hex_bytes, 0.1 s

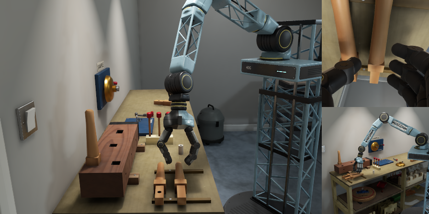R 54 450 971, -3 94 -34, 100 4 1, 47, tips 0 -36 176, 30 34 178, 0 34 178, -30 34 178. Camera 1411, -1 25 97, 100 2 0

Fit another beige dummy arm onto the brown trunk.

80D80A82A8027EC817B1B800800800800800800800800800800800800
